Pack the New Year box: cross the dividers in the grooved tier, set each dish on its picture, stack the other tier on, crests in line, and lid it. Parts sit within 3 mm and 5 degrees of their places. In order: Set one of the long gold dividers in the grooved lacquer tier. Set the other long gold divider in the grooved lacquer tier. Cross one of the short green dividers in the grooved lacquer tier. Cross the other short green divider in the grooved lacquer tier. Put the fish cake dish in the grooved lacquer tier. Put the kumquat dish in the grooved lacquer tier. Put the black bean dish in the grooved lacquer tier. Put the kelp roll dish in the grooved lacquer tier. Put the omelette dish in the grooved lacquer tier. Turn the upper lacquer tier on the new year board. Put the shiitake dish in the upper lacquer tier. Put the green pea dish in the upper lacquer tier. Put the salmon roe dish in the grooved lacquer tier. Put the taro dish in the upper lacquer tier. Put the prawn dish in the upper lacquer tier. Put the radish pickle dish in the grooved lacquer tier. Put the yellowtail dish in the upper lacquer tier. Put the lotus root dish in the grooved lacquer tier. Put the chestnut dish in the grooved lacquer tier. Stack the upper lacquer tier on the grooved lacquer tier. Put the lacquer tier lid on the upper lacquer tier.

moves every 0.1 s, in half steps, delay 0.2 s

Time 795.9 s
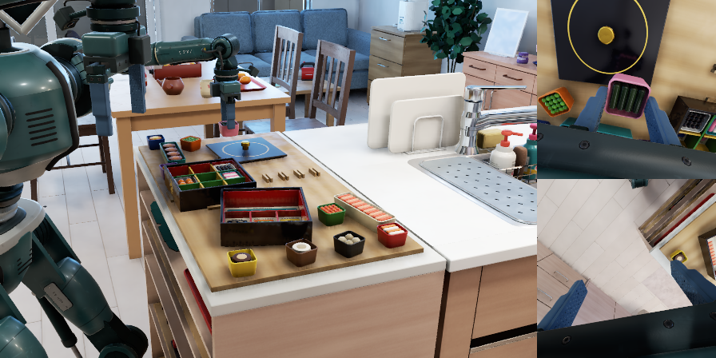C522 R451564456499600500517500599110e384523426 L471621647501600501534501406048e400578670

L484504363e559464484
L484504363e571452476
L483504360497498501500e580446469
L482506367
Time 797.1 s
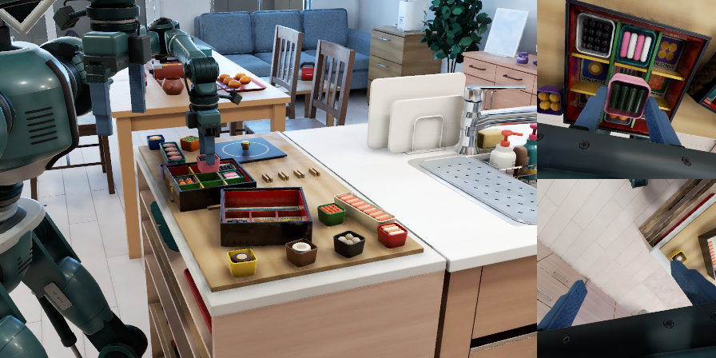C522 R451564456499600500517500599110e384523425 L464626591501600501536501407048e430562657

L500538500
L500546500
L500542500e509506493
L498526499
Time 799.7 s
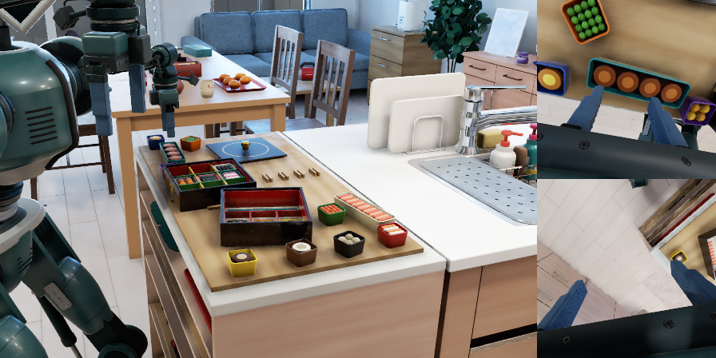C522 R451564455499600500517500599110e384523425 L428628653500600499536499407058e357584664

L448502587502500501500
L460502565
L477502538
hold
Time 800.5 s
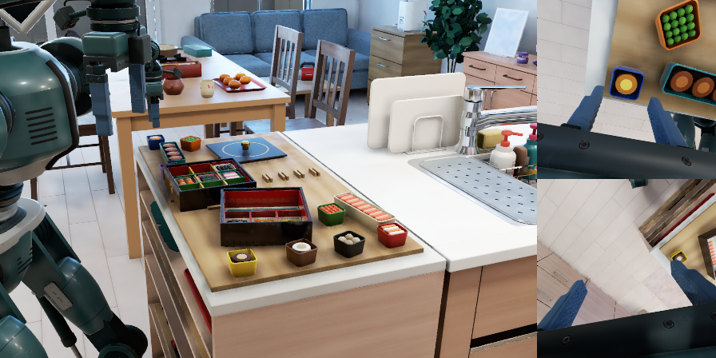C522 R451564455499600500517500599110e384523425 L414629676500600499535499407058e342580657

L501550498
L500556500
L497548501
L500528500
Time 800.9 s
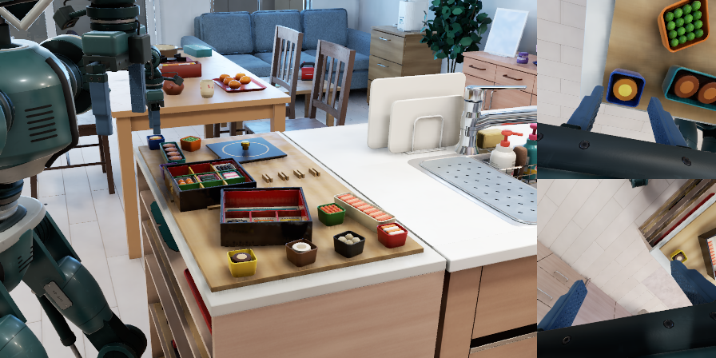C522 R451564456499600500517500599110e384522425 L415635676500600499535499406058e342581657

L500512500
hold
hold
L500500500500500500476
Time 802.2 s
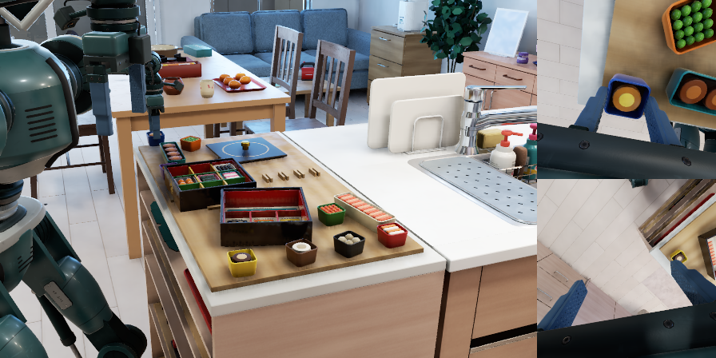C522 R451564456499600500517500599110e384522425 L415635676500600499535499406048e342581656

L545448428499544502500e535490525
L563482401499562502500e557494535
L572500389500570500500e574496540
L574504386498572499500e586494543
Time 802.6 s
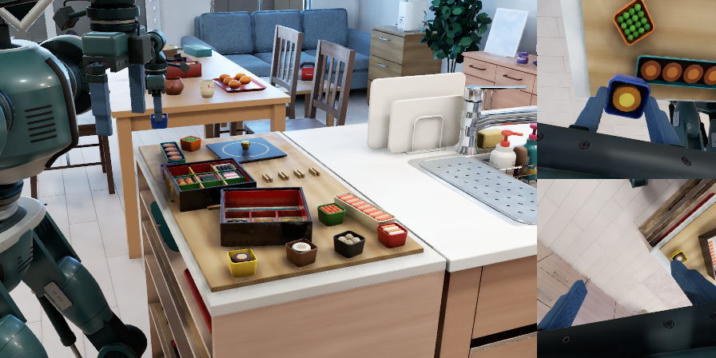C522 R451564455499600500517500599110e384522425 L421621664499600500512500401048e346578659

L571504387498572499500e605496540
L571502387498572499500
L573502388498572499500
L572504385498572499500
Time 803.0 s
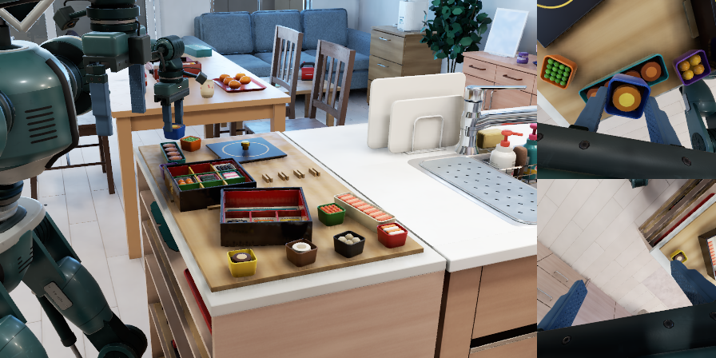C522 R451564456499600500517500599110e384522425 L437621640499600500459500409048e365577668

L572502385498570499500
L571504389498568499500
L557516411500556500500
L540526435499542497500
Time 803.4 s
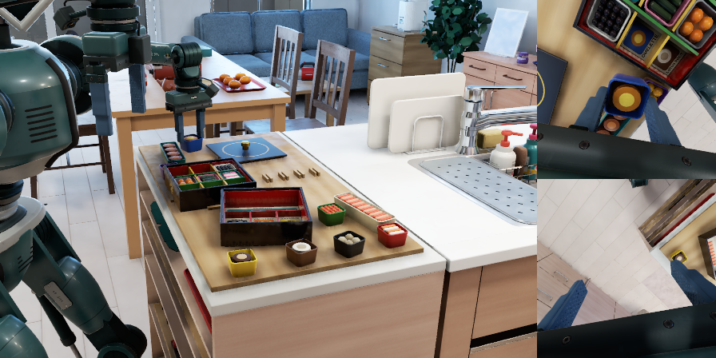C522 R451564456499600500517500599110e384522425 L451622616499600501419500442048e396574671

L521520465499522497500
L508506490
hold
hold
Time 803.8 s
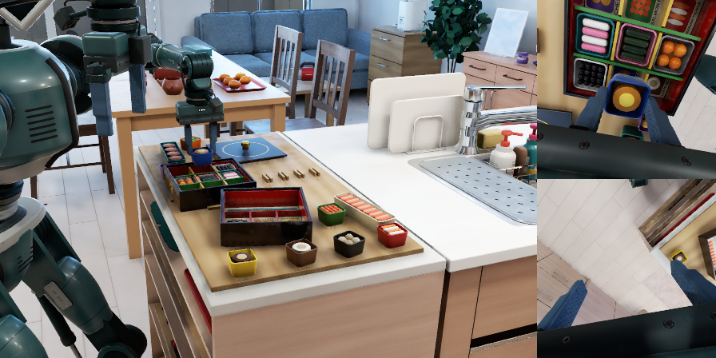C522 R451564455499600500517500599110e384522425 L458626604500600501407500464048e416574666

hold
hold
L499520502
L499540502
L497546501
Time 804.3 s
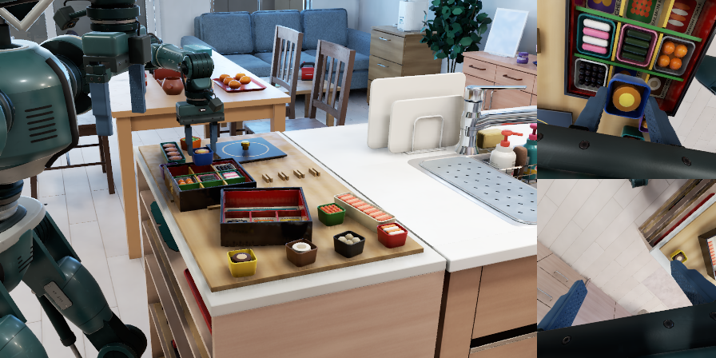C522 R451564455499600500517500599110e384522425 L459626605500600501407501464048e416574666

L500540500
L500526500
L500512500500500500510
hold
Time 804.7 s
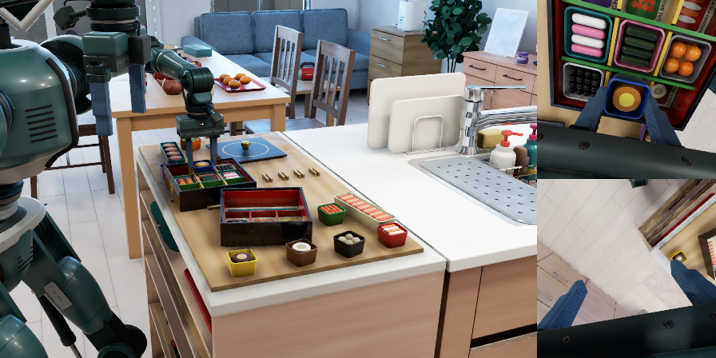C522 R451564456499600500517500599110e384522425 L458635605500600501407500464048e416575666

hold
hold
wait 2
L504466495
L511436485500502500518
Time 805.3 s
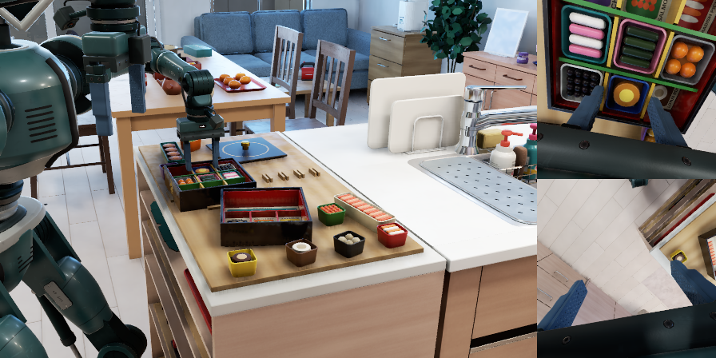C522 R451564456499600500517500599110e384522425 L458636605500600501407500464058e416576666

Re498500499 L530446454500506500500e558482475
L552474422499510502500
L567494402499514502500
L569506399500514500500
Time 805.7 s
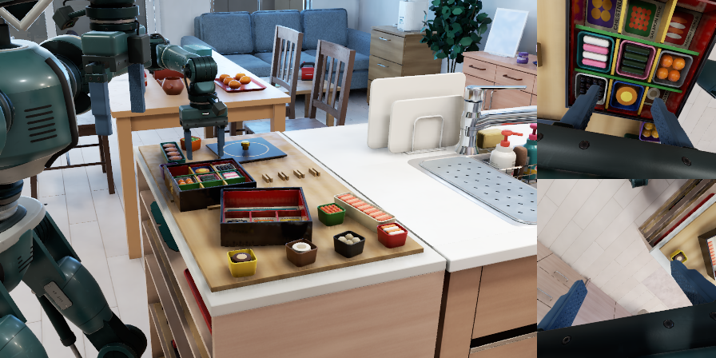C522 R451564456500600500517500599110e384522425 L463626598500600501406500467072e421574664

L567510398500514500500
L567512398498514499500
L569510399498514499500
L571510398499514497500
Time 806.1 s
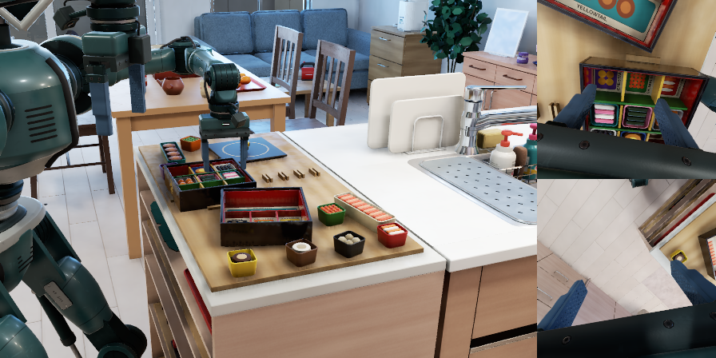C522 R451564456499600500517500599110e384522425 L477627576499600501403499477076e444573647

L570510399499514497500e557500396
L567512402500514500500e549500395
L557510416500512500500e533504405
L546508432499508497500e523504425
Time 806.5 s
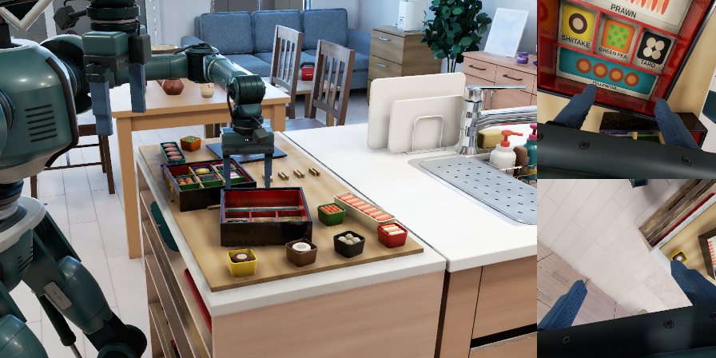C522 R451564456499600500517500599110e383522425 L492629554499600501401499487076e459574625

L526504463499504497500
hold
hold
hold
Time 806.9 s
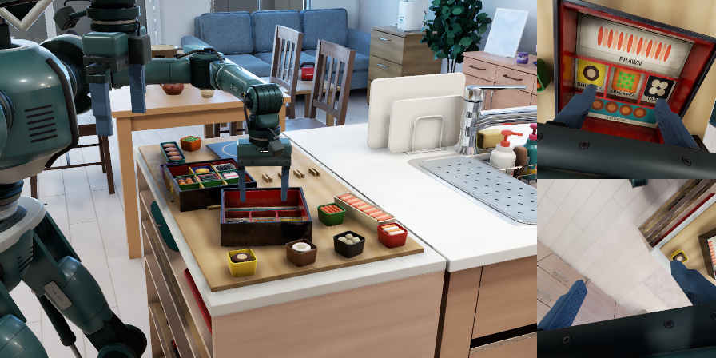C522 R451564455499600500517500599110e384522425 L499630542499600501400499492076e464574608

L502528501
L502554501
L499562502
L500552500
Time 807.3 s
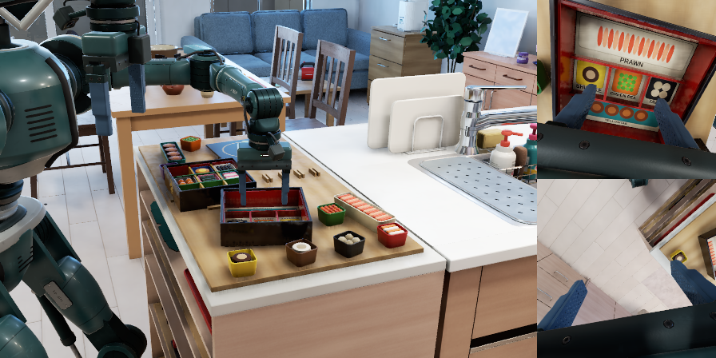C522 R451564455499600500517500599110e384522425 L499634543499600501400500492076e464575608

L500532500
L500514500
hold
hold
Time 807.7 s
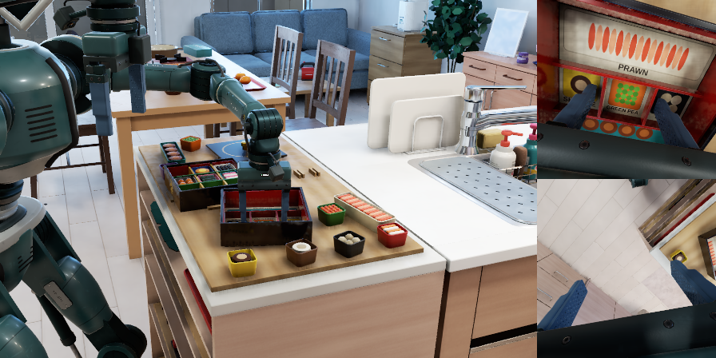C522 R451564455499600500517500599110e384522425 L499643543500600501400500492076e464580608

L500500500500500500470
hold
hold
hold
hold
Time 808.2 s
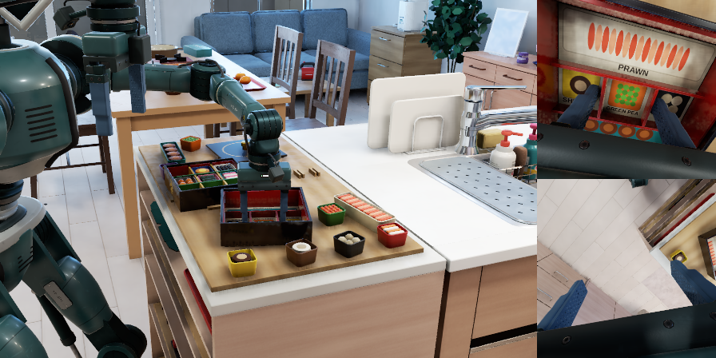C522 R451564455499600500517500599110e384522425 L499643543500600501400500492067e464580608

hold
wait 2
L500464500
L500430500
L501416498499490497500
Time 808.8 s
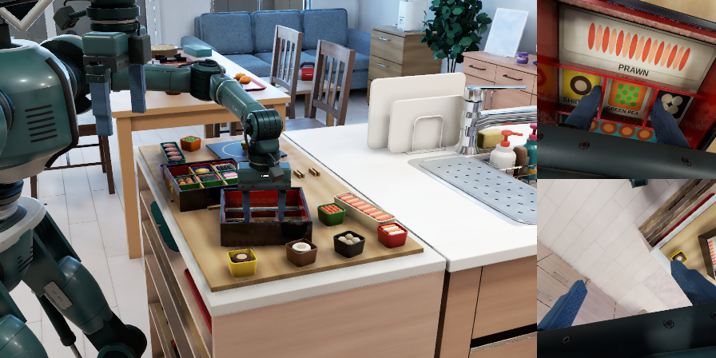C522 R451564455499600500517500599110e384522425 L499643543500600501400500492061e464580608

L500428500500476500500
L502456501500456500500
L500482500500438500500
L498498499500430500500
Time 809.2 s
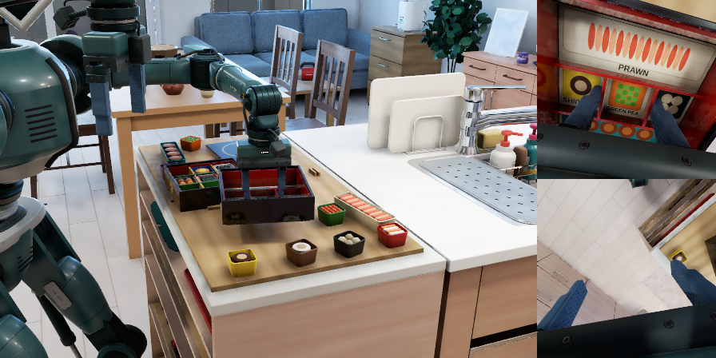C522 R451564455499600500517500599110e384522425 L499629543500600501401500483061e464574608

L500498500500428500500
L500498500500428500500
L500498500500430500500
L500498500500430500500
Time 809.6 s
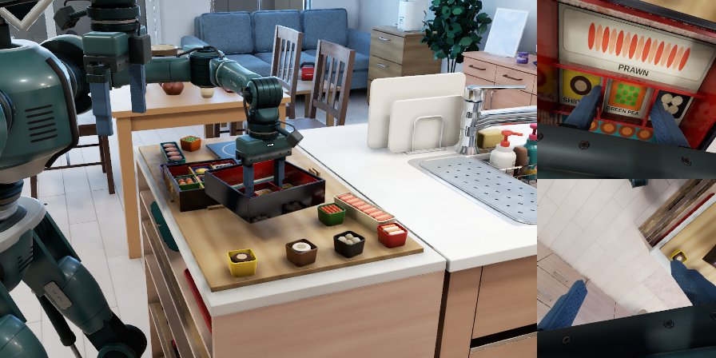C522 R451564456499600500517500599110e384522425 L499627543500600501422500438061e464573608

L500500500500428500500
L500500500500428500500
L500500500500430500500e501494498
L500498500500432500500
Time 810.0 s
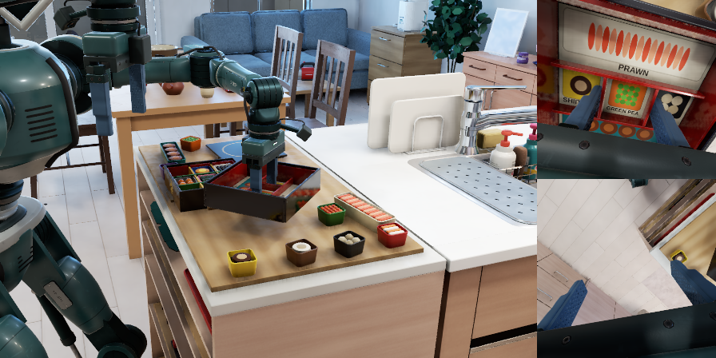C522 R451564456499600500517500599110e384522425 L500627543500600501465501406061e464573608

L498498499500438500500
L498498499500446500500
L500498500500456500500
L500498500500474500500
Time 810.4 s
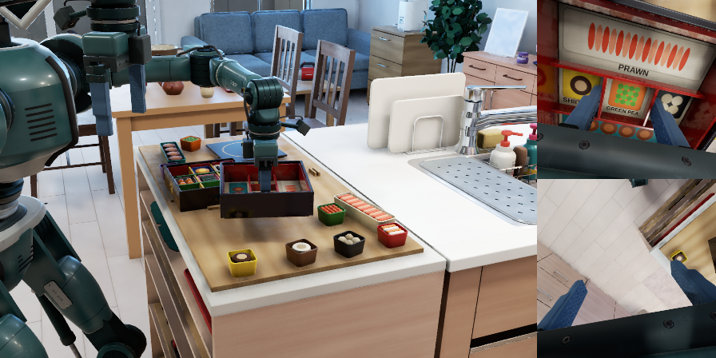C522 R451564456499600500517500599110e384522425 L499627543500600501515501401061e464572608

L500498500
hold
L500498500500500500500
L500500500
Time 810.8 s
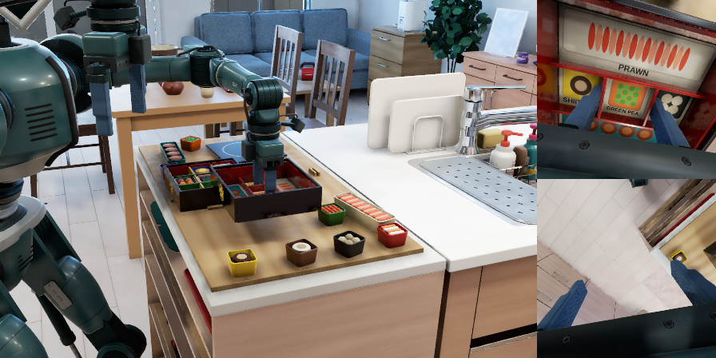C522 R451564455499600500517500599110e384522425 L500627543500600501535501406061e464573608

L500518500
L498538499
L498548499498498499500
L500546500
L500544500
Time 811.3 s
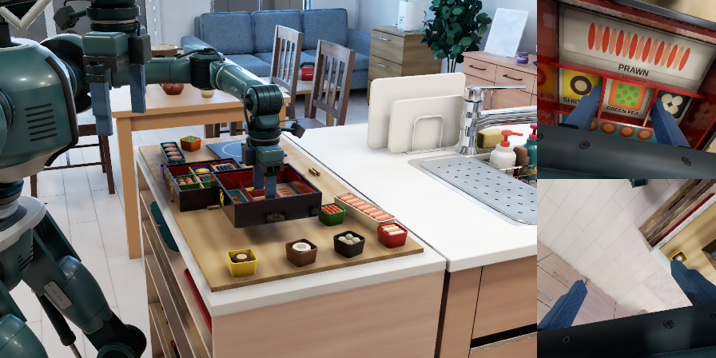C522 R451564455499600500517500599110e384522425 L499632543500600501535501407061e464575608

L500540500
L500526500
L500512500500500500512
hold
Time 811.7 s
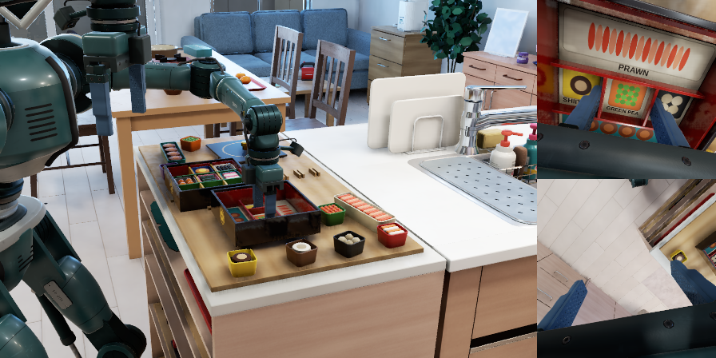C522 R451564455499600500517500599110e384522425 L500642543500600500536500407061e463580608

hold
hold
hold
hold
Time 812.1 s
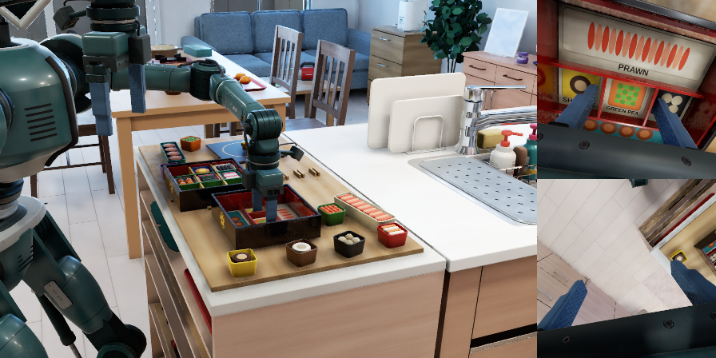C522 R451564455499600500517500599110e384522425 L500643543500600500536500407073e463580608

L500468500
L499436497
L499416487
L495422472500502500486
L488450434500506500500
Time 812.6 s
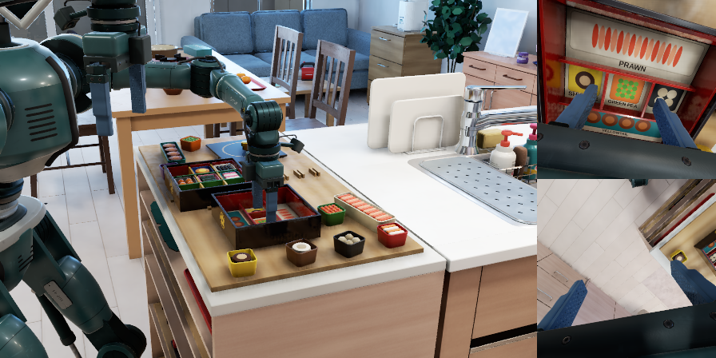C522 R451564456499600500517500599110e384522425 L500637542500600500536500407073e464577608

L483484402502506501500
L479504385502506501500
L481508386500506500500
L480508387500508500500
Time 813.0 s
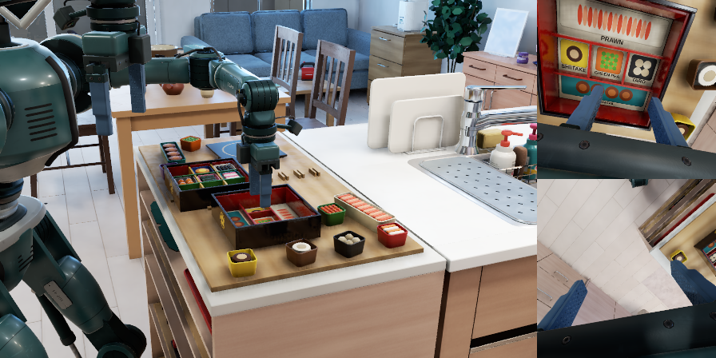C522 R451564456499600500517500599110e384522425 L497626530500600500533500406059e465572597

L479506389500508500500
L482506403
L487506427499504497500
L493504460
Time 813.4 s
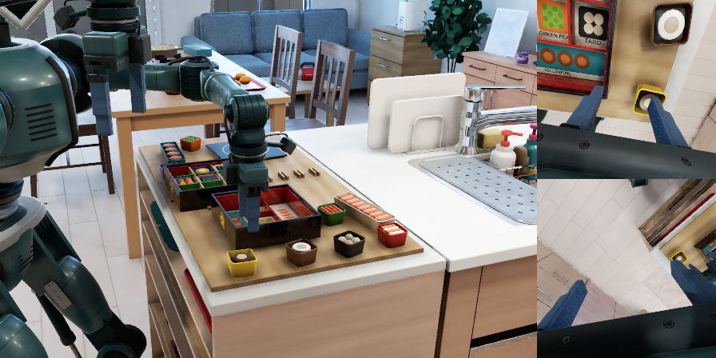C522 R451564456499600500517500599110e384522425 L492627505500600501528501404059e462573573

hold
L502500501500500500500
hold
hold
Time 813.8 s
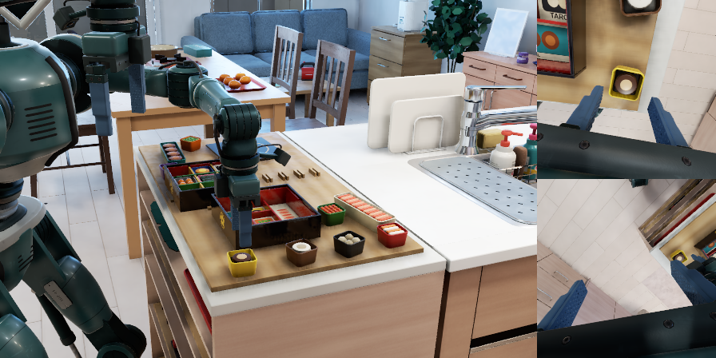C522 R451564455499600500517500599110e384522425 L490628495501600501527501404059e459573563

L499524497500498500500
L499548497
L499556497
L500548500
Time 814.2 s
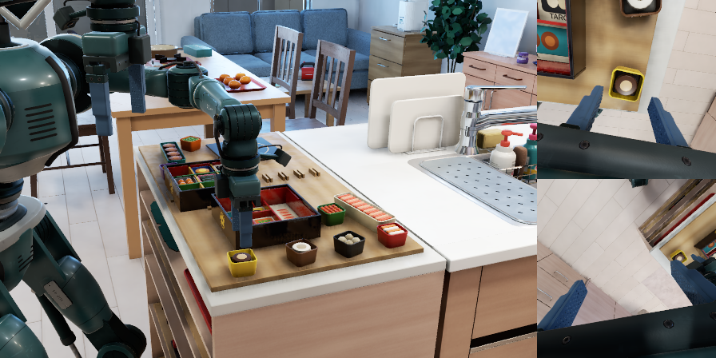C522 R451564456499600500517500599110e384522425 L490630495500600501527501404059e459574563

L500530500
L500512500
hold
hold
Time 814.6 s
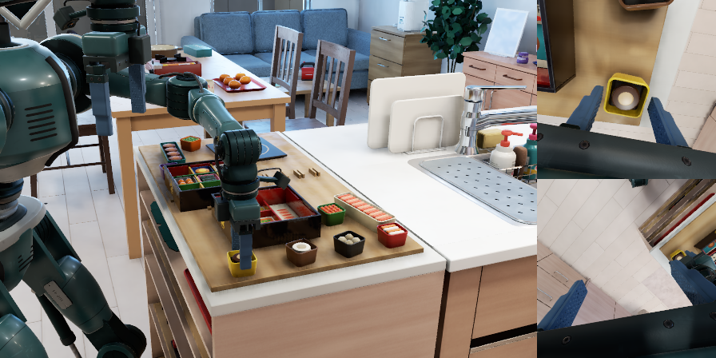C522 R451564455499600500517500599110e384522425 L490640495500600501528501404059e458579562

L500500500500500500474
hold
hold
hold
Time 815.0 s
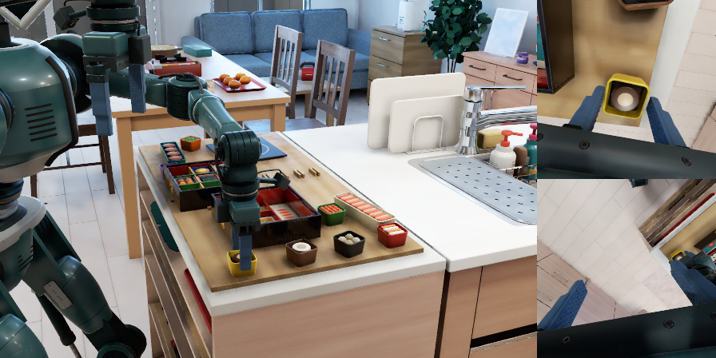C522 R451564456499600500517500599110e384522425 L490640495500600501527501404052e458580562

hold
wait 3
L500464500
L499430502
L501414518500512500500
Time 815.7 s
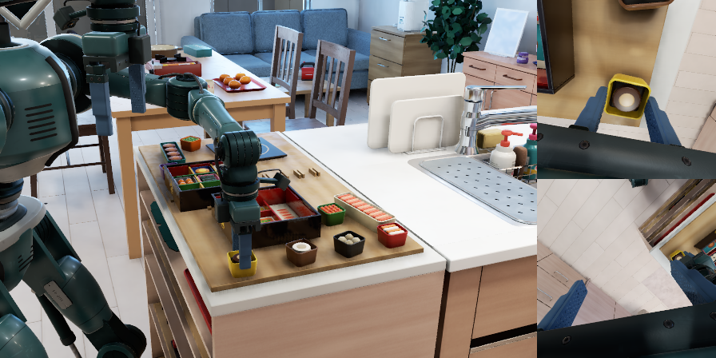C522 R451564456499600500517500599110e384522425 L490640495500600501527501404048e458580562

L503420540500528500500
L506448574499550502500
L505480602499570502500
L505498617500578500500
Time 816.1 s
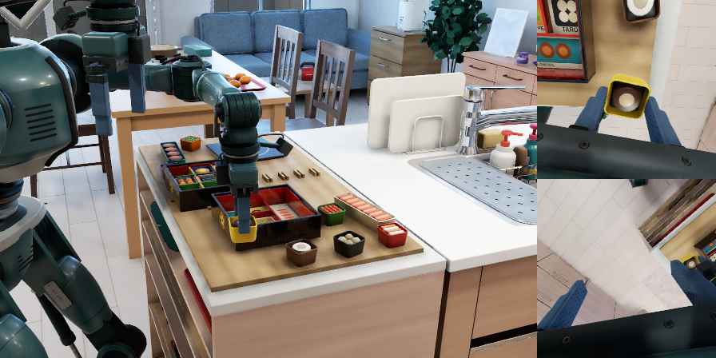C522 R451564455499600500517500599110e383522425 L491622501501600501513501401048e460571567

L505502617500580500500
L505504617500582500500
L504504619502584501500
L504504619502582501500
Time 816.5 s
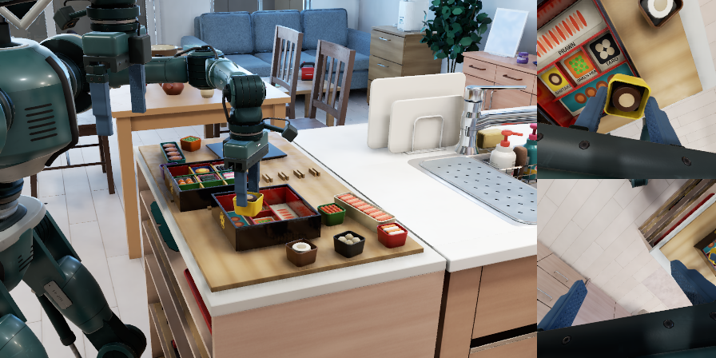C522 R451564456499600500517500599110e384522425 L492621525501600500457500410048e465570592

L505504613500578500500
L504510593500564500500
L504516569503548499500
L502514536503526499500
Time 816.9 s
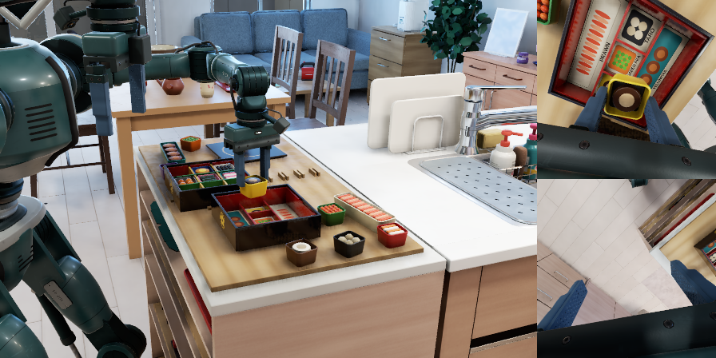C522 R451564456499600500517500599110e383522425 L493622550501600499414500449048e462571616

hold
L500500500
hold
L500504500
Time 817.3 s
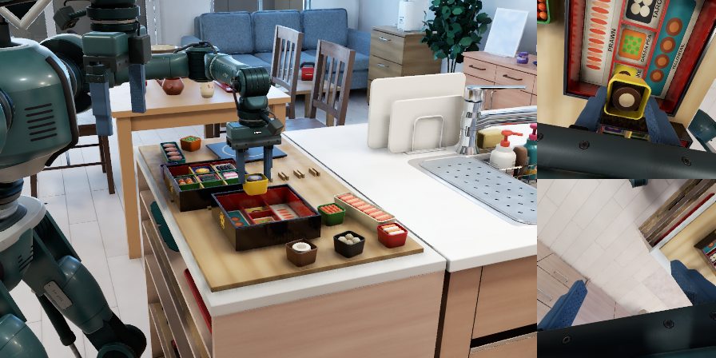C522 R451564455499600500517500599110e383522425 L494624556501600500407501464048e459573623

L500526500499500502500
L500548500
L500556500
L500552500
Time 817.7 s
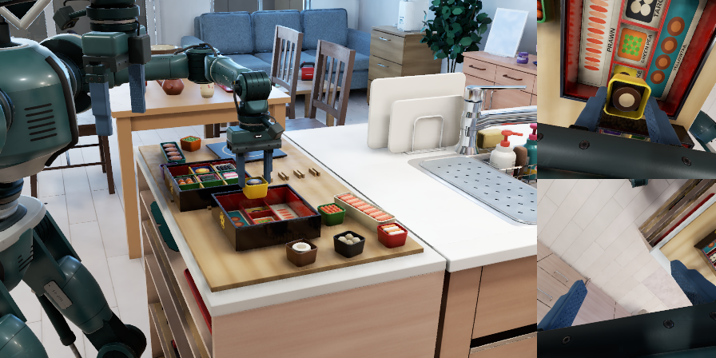C522 R451564455499600500517500599110e384522425 L494628556500600500407500464048e459574623

L498534499
L500514500498500499510
L500502500
L500500500500500500500
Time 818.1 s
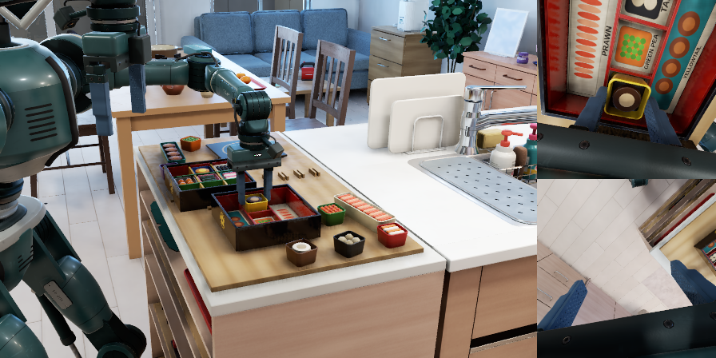C522 R451564456499600500517500599110e384522425 L494637556500600500407500464050e459578623

hold
hold
hold
L498464504
L495434511500498500500e496464514
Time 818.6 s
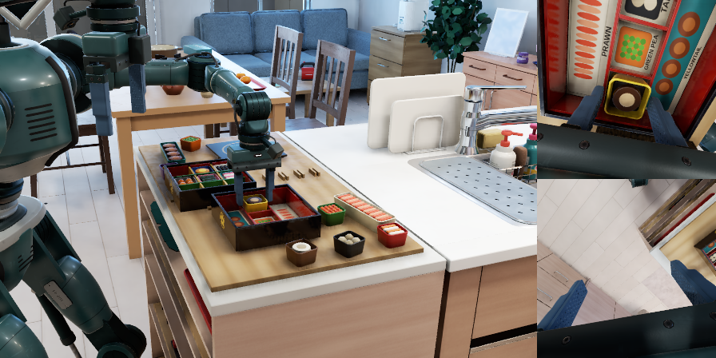C522 R451564455499600500517500599110e384522425 L494637556500600499407500464058e459579623

L480438543500494500500
L461464581500488500500
L453486606500486500500
L449498611500484500500
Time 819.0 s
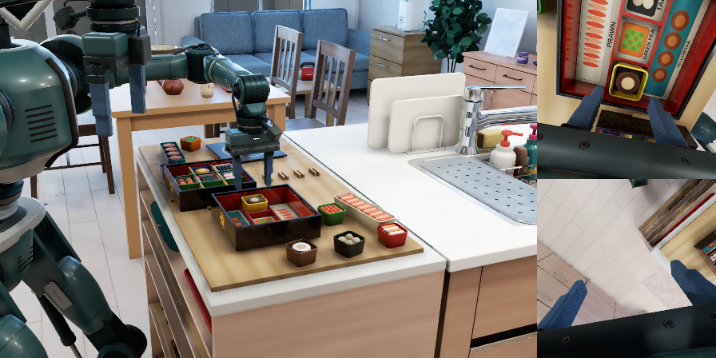C522 R451564455499600500517500599110e384522425 L492628560500600500408500462058e457574627

L446502612501484503500
L446504614501484503500
L447506616501484503500
L447504616502482501500
